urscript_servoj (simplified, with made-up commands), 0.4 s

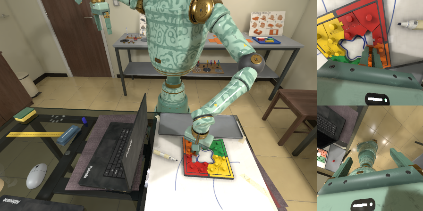R joints 121 39 -98 114 -103 110 -141, 386 -144 1207, 0 0 -100, 0 -100 0, 110. L joints 11 61 -34 82 83 -75 45, 345 491 781, 1 0 -100, 25 -97 0, 11. Torso joints 409. Base. Camera 734 708 1390, -49 -60 -63, -76 65 -3
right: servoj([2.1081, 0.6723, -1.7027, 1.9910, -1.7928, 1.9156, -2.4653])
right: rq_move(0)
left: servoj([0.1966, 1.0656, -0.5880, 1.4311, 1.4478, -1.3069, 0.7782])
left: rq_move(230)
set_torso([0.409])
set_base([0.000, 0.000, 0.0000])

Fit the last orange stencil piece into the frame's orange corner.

left: servoj([0.1966, 1.0550, -0.5905, 1.4173, 1.4390, -1.2984, 0.7700])
left: rq_move(240)
set_base([0.000, 0.000, -0.0001])
